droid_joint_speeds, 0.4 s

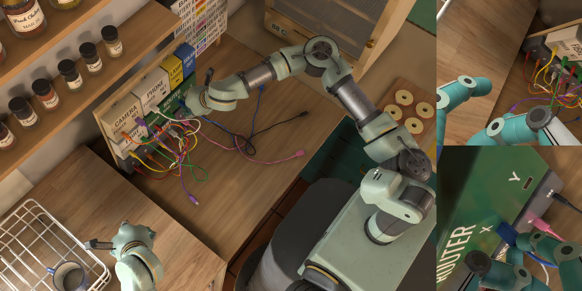R joints 103 20 -108 89 -136 76 57, 671 -77 177, 61 1 -79, -79 0 -61, 21, tips 0 28 99, 10 11 147, -7 11 146. L joints 140 75 -122 120 -105 72 1, 485 338 298, 58 -27 -77, 70 -32 64, 41, tips 0 -29 102, 24 -14 147, -25 -14 146. Torso joints 385. Base. Camera 148 435 1333, 27 -36 -89, -77 -64 2

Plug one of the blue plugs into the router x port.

[0.02, 0.02, -0.01, 0.09, -0.04, 0.03, 0.05, 0.99, 0.000, 0.003, 0.007, 0.002, 0.003, 0.002, 0.000, 0.000, 0.000, 0.02, 0.02, 0.00, 0.03, -0.01, 0.02, 0.00, 0.71, 0.000, 0.000, 0.000, 0.000, 0.000, 0.000, 0.000, 0.000, 0.000, 0.000, 0.001, 0.000, 0.001]
